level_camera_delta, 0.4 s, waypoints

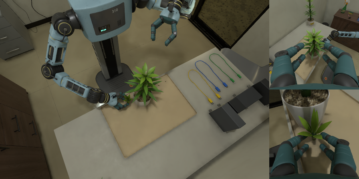R -52 872 310, 75 66 9, 11 0 -99, 31, tips 19 -24 131, 19 23 131, -19 23 131, -19 -23 131. L 122 483 470, -36 58 -73, -90 0 45, 50, tips 19 33 131, 19 -33 131, -19 -33 131, -19 32 131. Base. Camera 908, 1 91 42, 100 -1 0

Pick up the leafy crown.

R501502500500500500491t500505500i500495500m500495500r500505500 L500500500500500500501i500500501m500500500r500500500 B500500500
